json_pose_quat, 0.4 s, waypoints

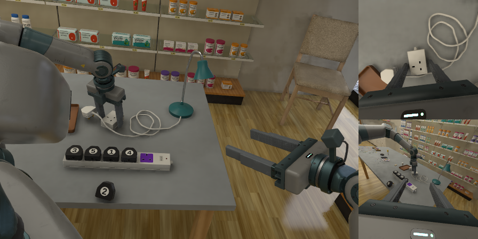R 549 2 288, 8 95 -31, 100 -6 7, 80. L 555 541 24, 18 7 -98, 35 -94 -1, 71. Camera 57 -197 691, 63 51 -59, 69 -71 13
{"right": {"position": [0.549, 0.002, 0.288], "rotation": [0.380, -0.575, -0.570, -0.448], "gripper": 0.080}, "left": {"position": [0.555, 0.541, 0.024], "rotation": [0.020, -0.980, -0.176, -0.093], "gripper": 0.071}}

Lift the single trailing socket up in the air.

{"left": {"position": [0.555, 0.541, 0.022], "rotation": [0.019, -0.980, -0.176, -0.093], "gripper": 0.031}}
